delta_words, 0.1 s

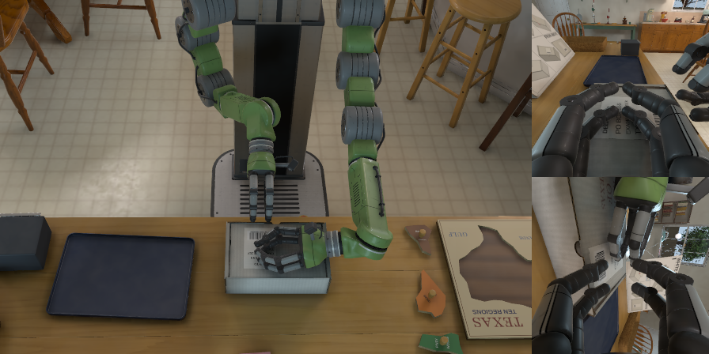R 27 1093 757, 1 41 -91, 1 -91 -41, 30, tips 19 -23 147, 18 23 147, -18 23 147, -18 -23 147. L 31 1116 668, -98 21 -2, -2 1 100, 4, tips 19 10 147, 18 -10 146, -18 -10 147, -18 10 147. Base. Camera 1216, 3 78 62, 100 -4 0

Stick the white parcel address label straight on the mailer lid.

R down 1 away 1 tipaway 0 open 1i500500500m500500500r500499500 L left 1 down 8 away 1 tipaway 1 open 1t499500500i500500500m500493502r500500500 B500500500
